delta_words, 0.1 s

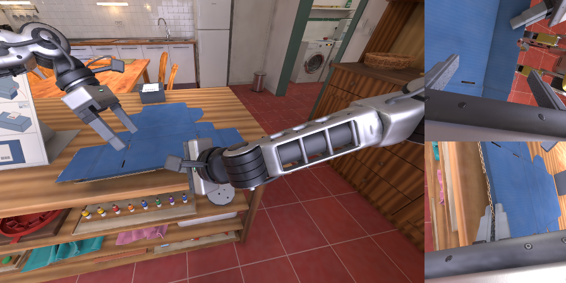R -89 292 273, -67 54 50, -15 -76 63, 3. L -211 216 304, 47 87 -14, 23 -28 -93, 110. Base. Head 0 38. Camera 333, 0 61 79, 100 0 0

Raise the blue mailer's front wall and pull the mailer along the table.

R right 29 up 9 away 6 tipaway 1 tipleft 1 close 3 L left 16 down 2 away 36 ccw 2 tipright 9 B500500500
